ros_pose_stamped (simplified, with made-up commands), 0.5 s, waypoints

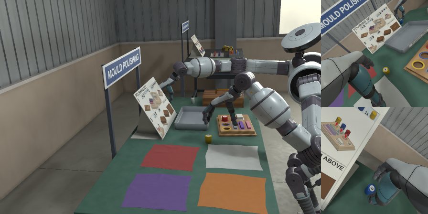R 1018 130 68, -1 -1 -100, 98 21 -1, 54, tips 21 21 153, 30 95 155, 6 95 155. L 490 610 146, 0 0 -100, -100 0 0, 119, tips 21 14 152, 30 -130 154, 6 -130 154. Base. Camera 111 2077 733, 41 -85 -31, -91 -42 -6
right_pose: {position: {x: 1.0177, y: 0.1304, z: 0.0676}, orientation: {x: -0.629, y: -0.777, z: 0.005, w: 0.000}}
right_gripper: {position: 0.0537}
right_thumb: {thumb_x: 0.0210, thumb_y: 0.0211, thumb_z: 0.1534}
right_index: {index_x: 0.0300, index_y: 0.0951, index_z: 0.1548}
right_middle: {middle_x: 0.0057, middle_y: 0.0952, middle_z: 0.1546}
left_pose: {position: {x: 0.4900, y: 0.6102, z: 0.1463}, orientation: {x: 0.707, y: -0.707, z: 0.000, w: 0.000}}
left_gripper: {position: 0.1190}
left_thumb: {thumb_x: 0.0214, thumb_y: 0.0135, thumb_z: 0.1519}
left_index: {index_x: 0.0299, index_y: -0.1296, index_z: 0.1536}
left_middle: {middle_x: 0.0057, middle_y: -0.1301, middle_z: 0.1545}
base: {forward: 0.0000, left: 0.0000, turn_left: 0.000}

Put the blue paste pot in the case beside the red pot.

right_pose: {position: {x: 1.0178, y: 0.1303, z: 0.0387}, orientation: {x: -0.629, y: -0.777, z: 0.005, w: 0.000}}
right_gripper: {position: 0.0535}
right_thumb: {thumb_x: 0.0211, thumb_y: 0.0208, thumb_z: 0.1534}
